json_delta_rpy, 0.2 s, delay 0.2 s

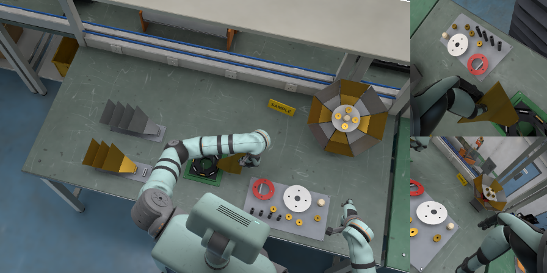R 393 -295 202, 0 0 -100, 97 25 0, 81, tips 13 -10 103, 17 85 106, 3 88 105. L 423 119 142, -15 63 -76, -21 73 65, 0, tips 12 -33 104, 20 -44 105, 5 -45 105. Base. Camera -157 -80 1718, 35 22 -91, 50 -87 -1

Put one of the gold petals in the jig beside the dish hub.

{"left": {"position": {"x": -0.1, "y": 1.7, "z": -4.0}, "rotation": {"roll": 0.9, "pitch": -1.5, "yaw": 0.1}}}
